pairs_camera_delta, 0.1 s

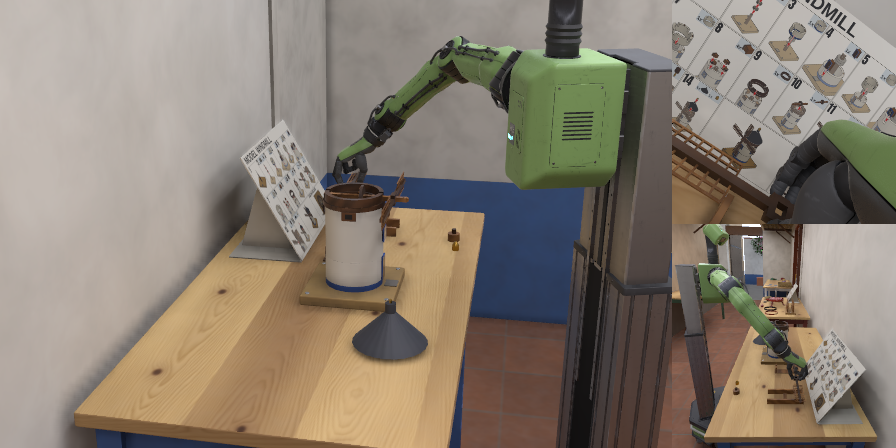R 41 -104 2428, 0 95 33, -98 -6 19, 19, tips 15 30 124, 24 64 125, 6 64 125, -10 42 56. Base. Camera 1643, 0 -94 -34

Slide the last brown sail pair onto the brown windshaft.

position x=+1 y=-23 z=-9 rotation rx=+0.4 ry=+0.2 rz=+0.2 grip=-15 thumb thumb_x=+2 thumb_y=+17 thumb_z=-5 index index_x=-1 index_y=-9 index_z=-2 middle middle_x=+0 middle_y=-8 middle_z=-3 ring ring_x=+0 ring_y=+0 ring_z=+1 | base forward=+0 left=+0 turn_left=+0.0
